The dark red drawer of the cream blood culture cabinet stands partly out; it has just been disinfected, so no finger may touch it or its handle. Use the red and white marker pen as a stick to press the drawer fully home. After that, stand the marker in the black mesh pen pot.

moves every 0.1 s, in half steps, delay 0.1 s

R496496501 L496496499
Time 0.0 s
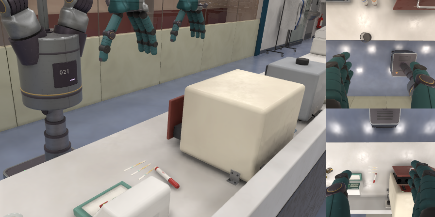C522 R464563545500600500566500575201t500381732i537616735m500616735r463616735e363440578 L534567692500600500435500424202t500620732i537383734m500383734r463383734e438427721

R496496501i500504499r500504499
Ri500517493r500517493 L496496501
Ri500527487r500527487
Ri500531483r500531483
Ri500522486r500522486
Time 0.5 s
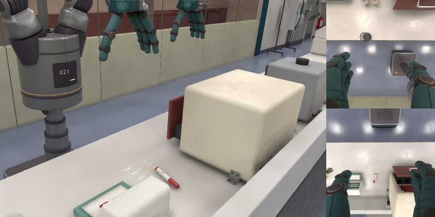C522 R464563545499600500566501575201t500381732i537639725m500616735r463639725e363440578 L534567692500600500435500424202t500620732i537383734m500383734r463383734e438427721

Ri500519485r500519485
Ri500513489r500513489
hold
Rt500501500
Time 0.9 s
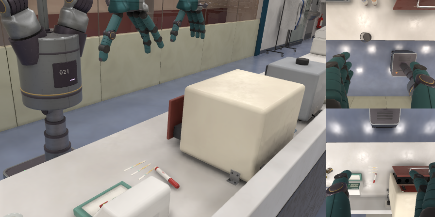C522 R464563545499600500566500575201t500380732i537662708m500616735r463662708e363440578 L534567692500600500435500424202t500620732i537383734m500383734r463383734e438427721

R494500491500504498500t500506500m500494500 L494496513
R492506479498510498500t500511500m500489500 L488496535
R490512463495516497500t500511500m500489500 L482494560
R490516453495522497500t500509499m500489499 L477494579
